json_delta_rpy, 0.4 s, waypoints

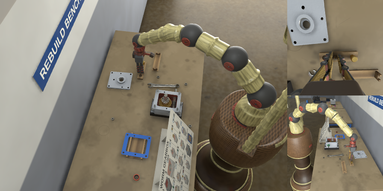R 777 -62 36, 0 0 -100, 39 -92 0, 17. Base. Camera 112 830 1465, 32 -43 -85, -84 -55 -4

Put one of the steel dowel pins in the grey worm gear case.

{"arm": {"rotation": {"roll": 0.0, "pitch": -0.1, "yaw": 0.0}, "grip": 0.00}}
